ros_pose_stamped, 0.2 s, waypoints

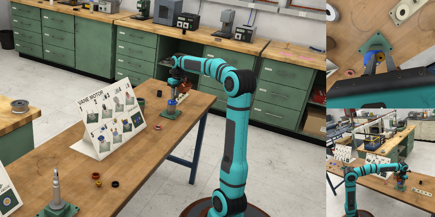R 452 -529 113, 0 0 -100, -67 -74 0, 25. Camera 267 1308 924, 12 -89 -44, -98 -18 11
pose: {position: {x: 0.4520, y: -0.5289, z: 0.1130}, orientation: {x: -0.933, y: 0.360, z: 0.000, w: 0.001}}
gripper: {position: 0.0249}

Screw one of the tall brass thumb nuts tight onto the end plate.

pose: {position: {x: 0.4521, y: -0.5294, z: 0.1135}, orientation: {x: -0.934, y: 0.359, z: 0.001, w: 0.001}}
gripper: {position: 0.0000}
